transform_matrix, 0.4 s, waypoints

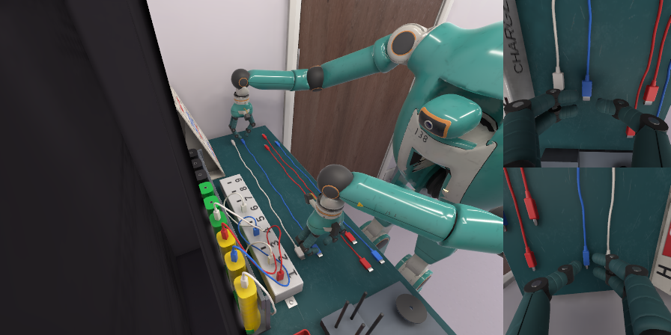R 428 -582 45, 4 -1 -100, 99 -12 4, 15, tips 0 -17 146, 12 15 146, -12 16 147. L 492 -8 32, 1 0 -100, -99 13 -1, 22, tips 0 20 129, 12 -19 131, -12 -19 131. Base. Camera 808 253 633, -34 -68 -65, -88 47 -4
right matrix: 0.119 0.992 0.043 0.428 0.993 -0.119 -0.006 -0.582 -0.001 0.043 -0.999 0.045; gripper: 0.015; thumb: 0.000 -0.017 0.146; index: 0.012 0.015 0.146; middle: -0.012 0.016 0.147
left matrix: -0.126 -0.992 0.007 0.492 -0.992 0.126 -0.004 -0.008 0.003 -0.008 -1.000 0.032; gripper: 0.022; thumb: 0.000 0.020 0.129; index: 0.012 -0.019 0.131; middle: -0.012 -0.019 0.131
base: 0.000 0.000 0.000

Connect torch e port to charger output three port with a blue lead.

right matrix: 0.110 0.993 0.051 0.427 0.994 -0.110 -0.005 -0.581 0.000 0.051 -0.999 0.017; gripper: 0.016; index: 0.012 0.016 0.147
left matrix: -0.125 -0.992 0.007 0.493 -0.992 0.125 -0.004 -0.007 0.003 -0.008 -1.000 0.005; thumb: 0.000 0.020 0.130; index: 0.012 -0.019 0.130; middle: -0.012 -0.020 0.130
